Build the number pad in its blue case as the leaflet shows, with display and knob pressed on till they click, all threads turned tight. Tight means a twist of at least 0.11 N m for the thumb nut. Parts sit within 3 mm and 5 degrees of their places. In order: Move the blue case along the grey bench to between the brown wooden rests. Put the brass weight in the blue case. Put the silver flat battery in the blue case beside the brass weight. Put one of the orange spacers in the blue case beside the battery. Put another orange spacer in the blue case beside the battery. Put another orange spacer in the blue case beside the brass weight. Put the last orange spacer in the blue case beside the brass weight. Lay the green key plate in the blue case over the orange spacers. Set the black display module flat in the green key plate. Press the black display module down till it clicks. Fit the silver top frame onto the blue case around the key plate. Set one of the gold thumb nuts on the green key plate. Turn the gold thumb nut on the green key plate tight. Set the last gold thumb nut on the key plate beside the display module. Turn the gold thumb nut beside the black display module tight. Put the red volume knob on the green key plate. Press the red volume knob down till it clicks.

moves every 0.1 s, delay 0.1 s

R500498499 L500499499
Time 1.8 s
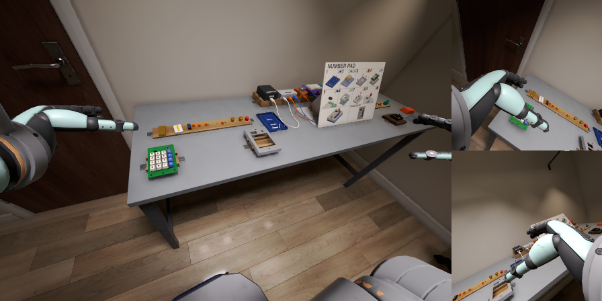C547 R599545305426528562553467578080t513490603i518589604m503590605e613589204 L455545300551543575586484451081t513510603i518411604m503411605e383540244

R500495498e502488493 L500494498e499487494
R500488497501500500500e504470483 L500486497501500500500e499466483
R501481496e506460481 L500480496e500455478
R501481496e507461485 L500481496e502460480
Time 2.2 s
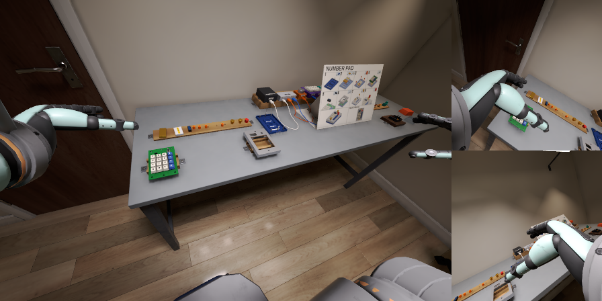C546 R598545307426527562553467578080t513490603i518589604m503590605e614583201 L454545302550542575586485451081t513510603i518411604m503411605e382532240

R499487499e506469490 L499488499e502471486
R498495502499500500500e504481495 L498497502499500500500e502485492
Re502492498 Le500495497
hold
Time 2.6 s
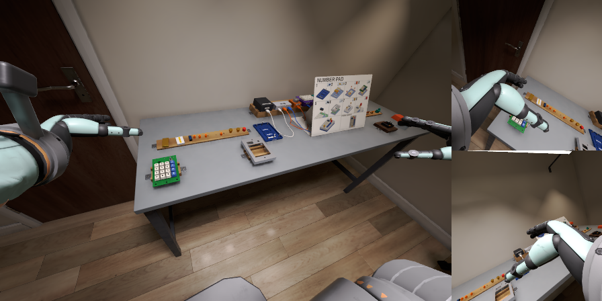C545 R596548311426527561553467578080t513490603i518589604m503590605e614580202 L452549306550543575586484451081t513510603i518411604m503411605e381530240

hold
hold
hold
R500498498 L500498498500500498500
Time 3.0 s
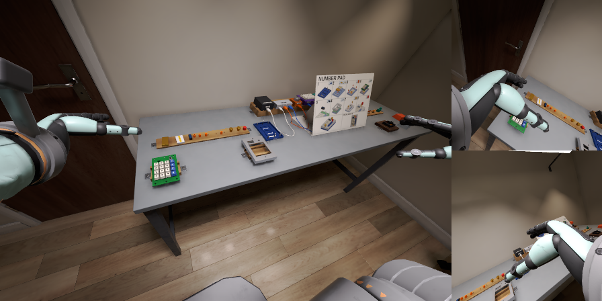C545 R596547311426528561553467578080t513490603i518589604m503590605e614579201 L452548305550543575586484451081t513510603i518411604m503411605e381529239

L500499500500498495500
L500500501500496490500
L500501502501495485500
L499502503501493481500
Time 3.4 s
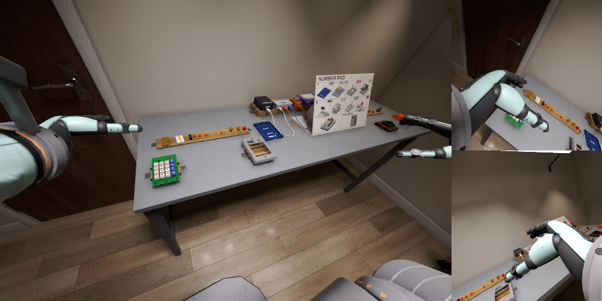C545 R596547311426528561553467578080t513490603i518589604m503590605e614579201 L452548306552535578585472456081t513510603i518411604m503411605e381530239

L499503503500490476500e499511505
L498504503500488471500
L497506504499486467500e498517505
L496508505499484463500e498519505
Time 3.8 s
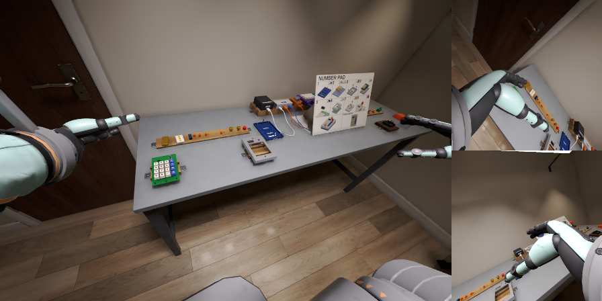C545 R596547311426528561553467578080t513490603i518589604m503590605e614579201 L452549308549517585575442468081t513510603i518411604m503411605e381534241

L495510505498482459500e498520504
L494512504497480456500e498524504
L493515504496477453500e498526504
L492518503495475451500e499526503
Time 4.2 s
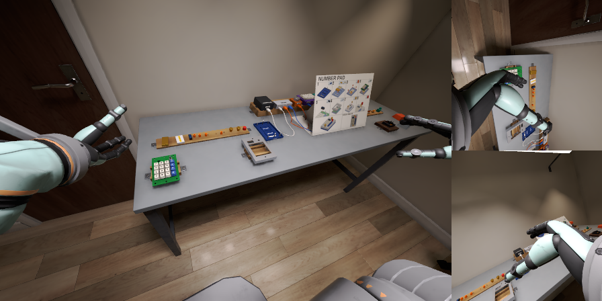C545 R596547311426528561553467578080t513490603i518589604m503590605e614579201 L448555312520494598522403489081t513510603i518411604m503411605e380546243

L493521502494473449500e499527502
L493523501493472447500e499529499
L494526499492470446500e500531498
L496528497490468445500
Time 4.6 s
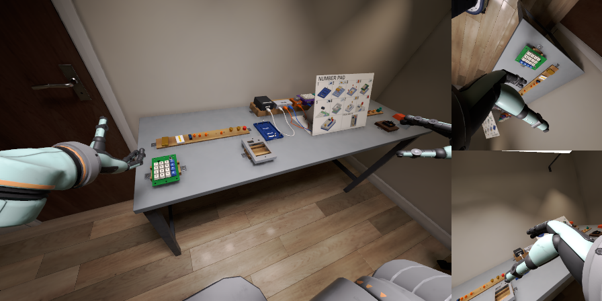C545 R596547311426528561553467578080t513490603i518589604m503590605e614579201 L444567313475507597448415492081t513510603i518411604m503411605e380559243

L499528496489468444500
L501527496489467445500
L502526495487466446500
L504524495486466446500
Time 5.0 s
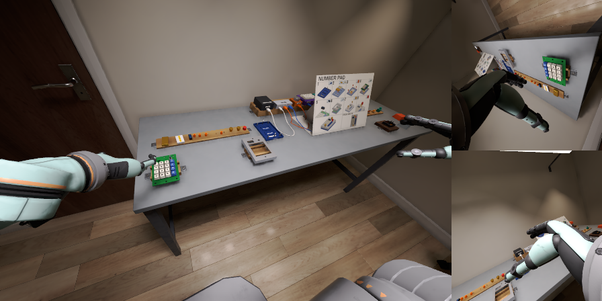C545 R596547311426528561553467578080t513490603i518589604m503590605e614579201 L443579311456548576411468468081t513510603i518411604m503411605e380569241

L506522495486467448500
L506519496486467450500e504528488
L505516497487468452500e504525487
L505514498487469454500e505525486
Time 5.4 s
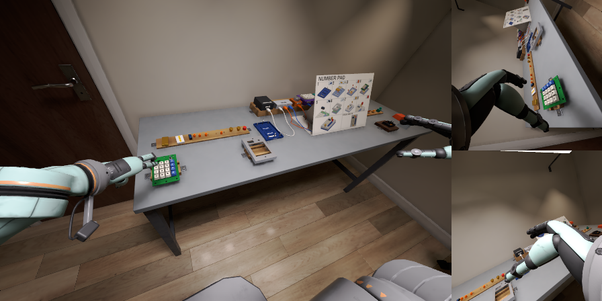C545 R596547311426528561553467578080t513490603i518589604m503590605e614579201 L447591308487591539442525422081t513510603i518411604m503411605e382585235

L504512499487470457500e506523487
L502509500488472460500e506521487
L501507501489475463500e505520488
L499506501489477467500e505517489
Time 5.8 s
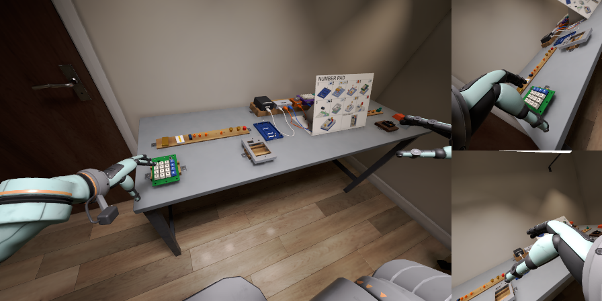C545 R596547311426527561553467578080t513490603i518589604m503590605e614579201 L449596308532591525498527404081t513510603i518411604m503411605e385594230

L498505501490479471500e505514489
L497504501492482476500e505512490
L497503500494485480500e504511491
L498502500495488484500
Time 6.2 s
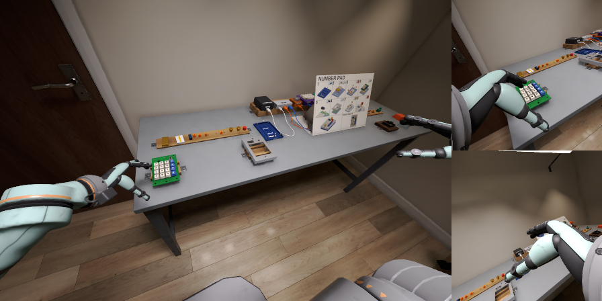C545 R596547311426527561553467578080t513490603i518589604m503590605e614579201 L449598309558577527533508406081t513510603i518411604m503411605e387600225

L498501500496492489500
L498500500498495494500
L499499500500498497500
hold
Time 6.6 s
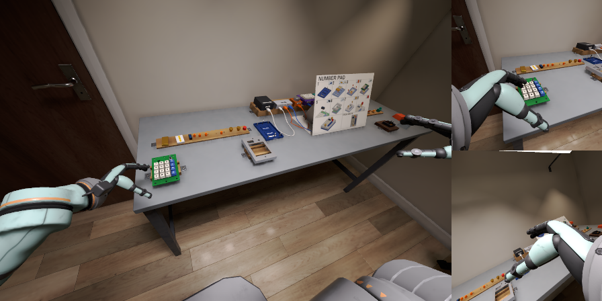C545 R596547311426528561553467578080t513490603i518589604m503590605e614579201 L449599310564571529541500409081t513510603i518411604m503411605e388602224

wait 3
L500498498
hold
L500498498
hold
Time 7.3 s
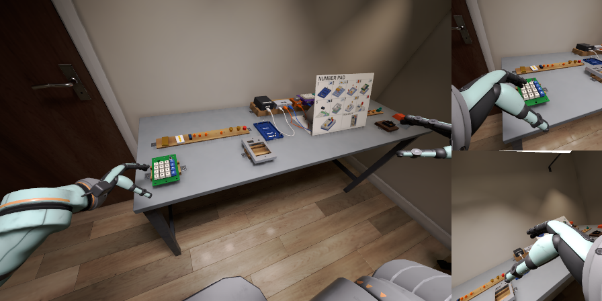C545 R596547311426527561553467578080t513490603i518589604m503590605e614579201 L449598310565571529541500409081t513510603i518411604m503411605e388602224

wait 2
R499500500
R497505503499498502500
R492513508497495505500e503513512
R485522515496493508500e503523521
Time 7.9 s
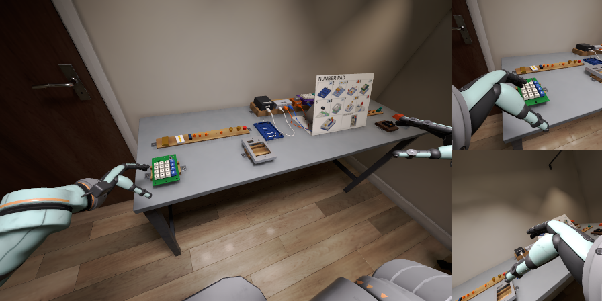C545 R594550313423526558551471581080t513490603i518589604m503590605e615581204 L449598310565570529541500409081t513510603i518411604m503411605e388602224

R476530521494490510500e502531530
R465534525492486512500e501535539
R452536529491483511500e499536548
R437535530490480509500e496535556
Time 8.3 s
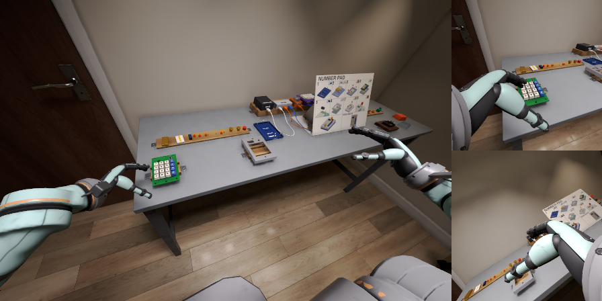C545 R578565324409516539537488592080t513490603i518589604m503590605e615597221 L449598310565571529541500409081t513510603i518411604m503411605e388602224

R423533527489477507500e491533564
R411529522489475503500e487528570
R403523514490474498500e483521575
R401518504492473493500e478512577 L499498498500500500500
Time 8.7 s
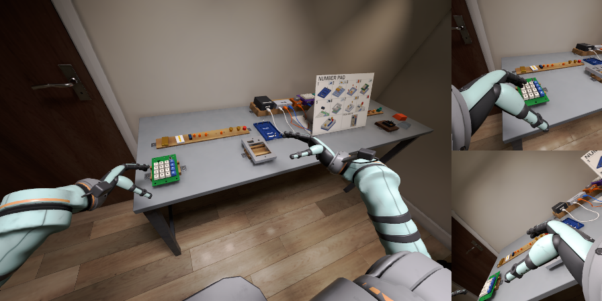C545 R540579332401514500501505600080t513490603i518589604m503590605e608610251 L449598309565571529541500409081t513510603i518411604m503411605e388602224

R404515495495474488500e475503577
R411514488498477483500e472494573
R422515483502481478500e471487568
R436516482508485476500e471482560
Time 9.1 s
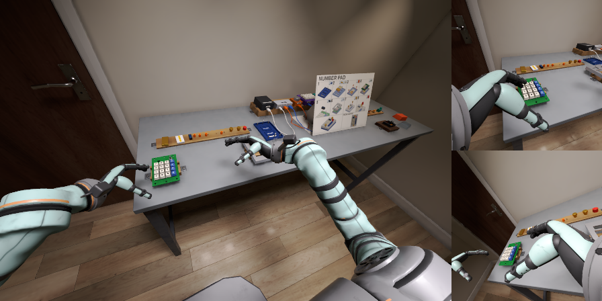C545 R501587327413536466468513594080t513490603i518589604m503590605e596609282 L449598309564571529541500409081t513510603i518411604m503411605e388602223

R451518485512489475500
R464517490514492476500
R475513494515495479500e478478535
R484509498515497482500e483480527
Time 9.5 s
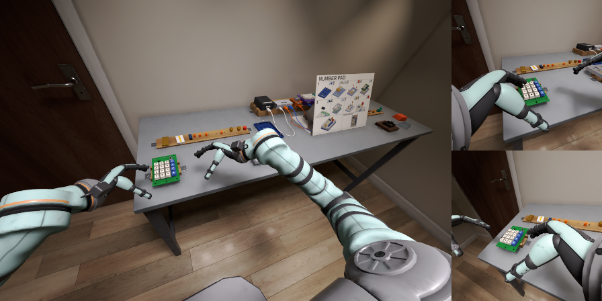C545 R485595323434566465460508591080t513490603i518589604m503590605e588603297 L449598309564571529541500409081t513510603i518411604m503411605e388602223

R490505500513499487500e487484520
R495502500509500492500e491489513
R498501500504500496500
hold
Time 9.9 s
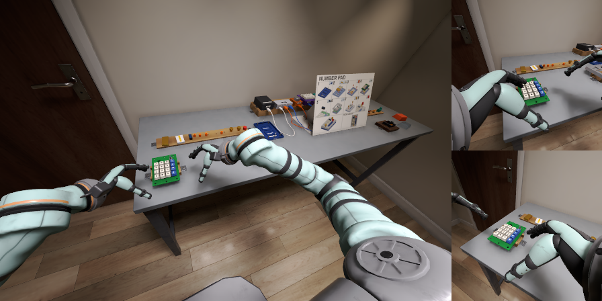C545 R482599324447582476459500591080t513490603i518589604m503590605e582595307 L449598309565571529541500409081t513510603i518411604m503411605e388602223

R500498499
hold
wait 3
R501497498
hold
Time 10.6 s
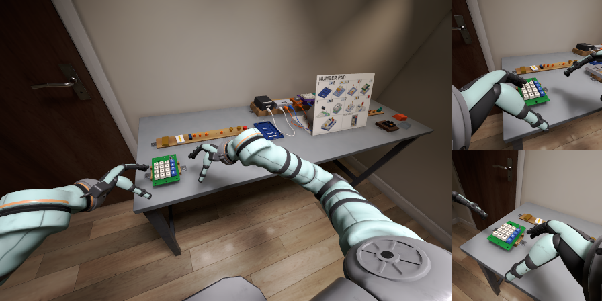C545 R482598323447582476459500591080t513490603i518589604m503590605e582595307 L449598309565571529541500409081t513510603i518411604m503411605e388602223

hold
hold
B500499500
B502494499
B504486499
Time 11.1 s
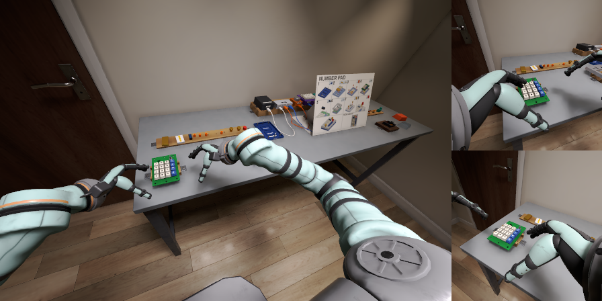C545 R482598324448582476459500591080t513490603i518589604m503590605e583595308 L449598309565570529541500409081t513510603i518411604m503411605e389602224

B507477498
R504500502500500500500 B510468497
B512461497
B513455497
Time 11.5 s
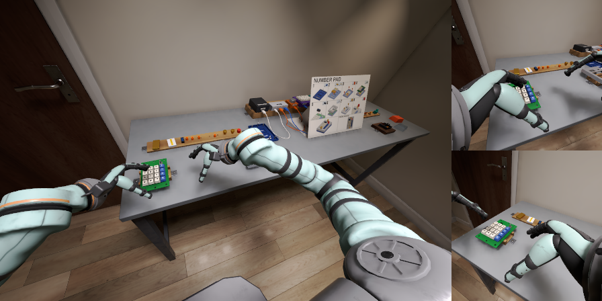C545 R482598324448582476459500591080t513490603i518589604m503590605e583595307 L449598309565571529541500409081t513510603i518411604m503411605e389602224

B515449496
B516443495
B517439494
B519437494
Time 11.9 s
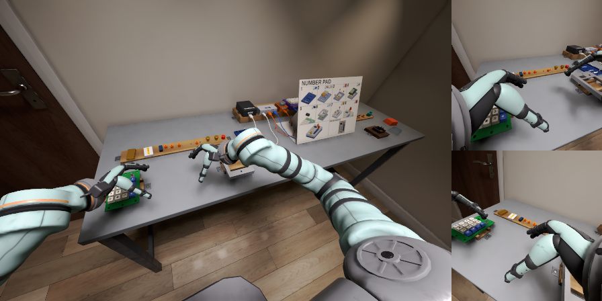C545 R482598324448582476459500591080t513490603i518589604m503590605e582595307 L449598309565570529541500409081t513510603i518411604m503411605e389602224

B520435495
R500498499 B519434495
B519435494
B519437494
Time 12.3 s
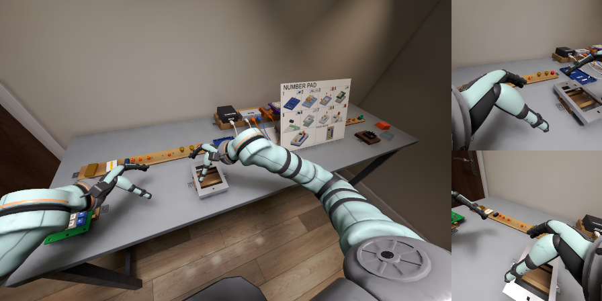C545 R482598323448582476459500591080t513490603i518589604m503590605e579595304 L449598309565571529541500409081t513510603i518411604m503411605e385602220

B518439495
B517442495
B515447496
B513453496
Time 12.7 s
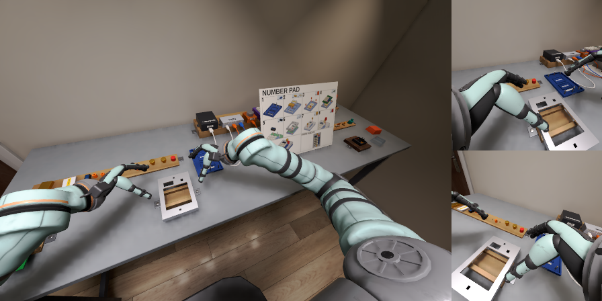C545 R482598323448582476459500591080t513490603i518589604m503590605e581595306 L449598309564571529541500409081t513510603i518411604m503411605e387602223

B512460496
B510467497
B508475498
B505483499
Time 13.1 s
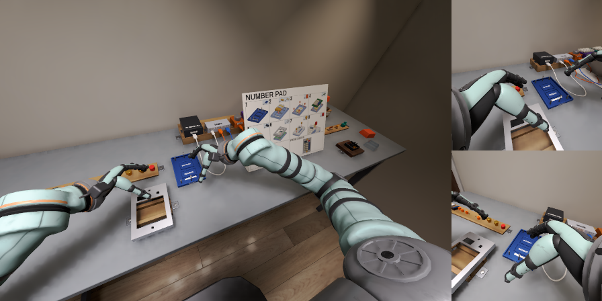C546 R481598323448582476459500591080t513490603i518589604m503590605e581595306 L448598308564571529541500409081t513510603i518411604m503411605e387602222

B502492499
hold
hold
hold
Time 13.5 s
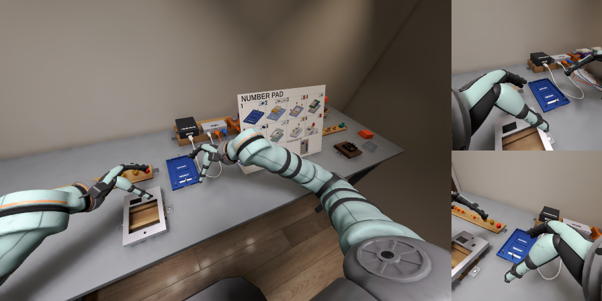C545 R482598323448582476459500591080t513490603i518589604m503590605e582595307 L449598309565571529541500409081t513510603i518411604m503411605e388602223

hold
hold
hold
hold
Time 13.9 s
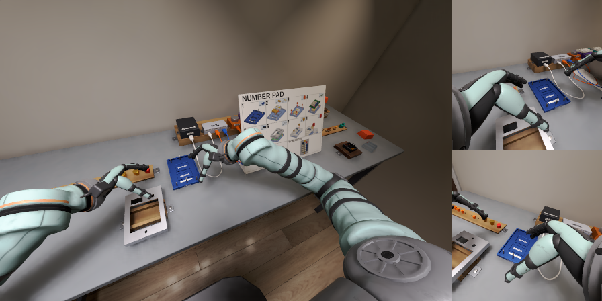C545 R482598323448582476459500591080t513490603i518589604m503590605e582595307 L449598309565571529541500409081t513510603i518411604m503411605e388602223

hold
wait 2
Lm500501500
Li498500500m500516499
Li497500500m500537488
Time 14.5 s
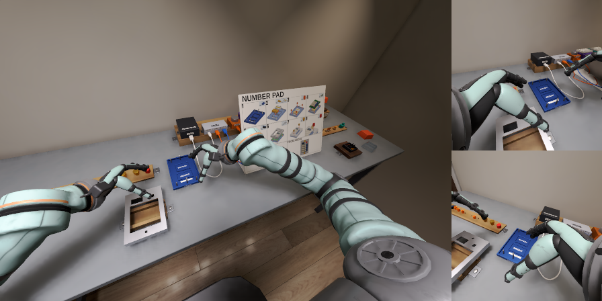C545 R482598323448582476459500591080t513490603i518589604m503590605e582595307 L449598309565571529541500409081t513510603i518411604m503411605e388602223

Li496500500m501548468
Li497500500m502537463
Li498500500m501517472
hold
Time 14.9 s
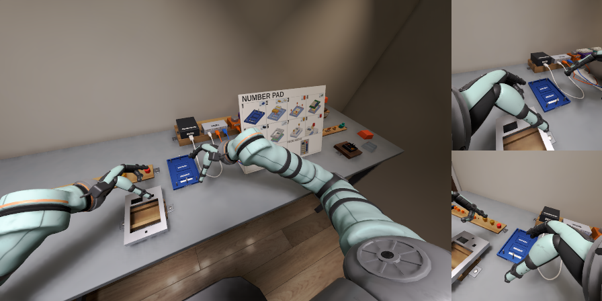C545 R482598323448582476459500591080t513490603i518589604m503590605e582595307 L449598309565571529541500409063t513510603i514411604m504459578e388602223

Lm500502494
Lm500500496
Rm500498500
Ri498500500m500484499
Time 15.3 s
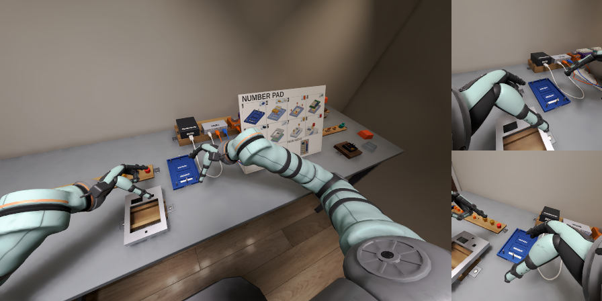C545 R482598323448582476459500591080t513490603i518589604m503590605e582595307 L449598309565571529541500409060t513511603i513411604m505464564e388602223

Ri496500500m500463488
Ri496500500m501453468
Ri497500500m502463463
Rm501483472
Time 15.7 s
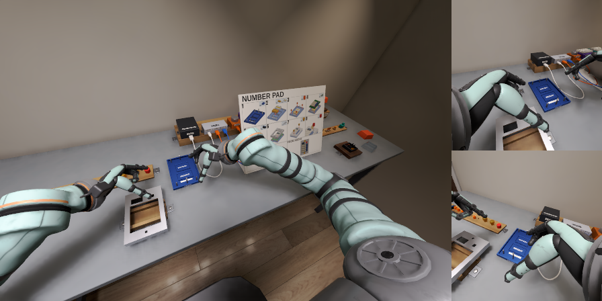C545 R482598323448582476459500591065t513490603i514589604m504546586e582595307 L449598309565571529541500409061t513511603i513411604m505463563e388602223

hold
Rm500498494
Rm500500496 Li500501500
R501502503t500506501i500495501 L500499502t500494501i500506501
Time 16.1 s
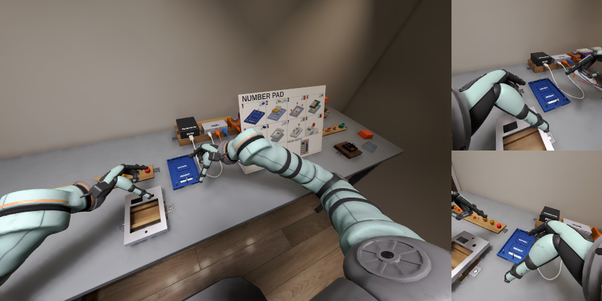C545 R482598323448582476459500591060t513489603i513589604m505536565e582595307 L449598309565571529541500409061t513511603i513411604m505463563e388602223

R501507509501500499500t500511501i500489501 L500499506t500489501i500511501
R501516518501500498500t500512501i500488501 L500509516500500501500t500488501i500515501
R502525529501500497500t500506501i500494501 L499523528499500502500t500487500i500512500
R503531535502501497500t501522500i501478500m501500497 L498532535499500502500t500495500i500506500
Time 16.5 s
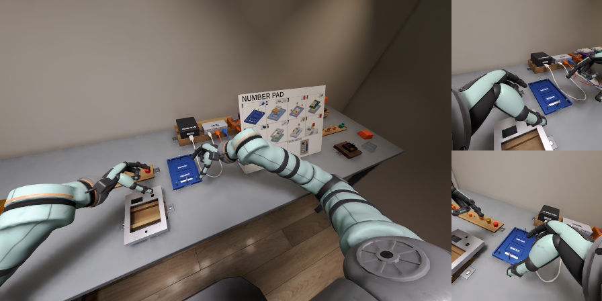C545 R482604330450583477459500591044t513500605i513577605m505537563e582597306 L449602315564571529541500409043t513500605i513425605m505463563e391603227

R503532536502501497500t500504500i500497500m501500500 L498534537499500502500t500495500i500503500
R502526530502501497500t500513499i500487499m500500499 L499529531500500502500t500494500i500506500m500500499
R502518521t499494499i499508499m500500501 L499522522500500502500t500484499i500515499m501500497
R501511513501500499500 L499514513t500497500i500503500m501500500
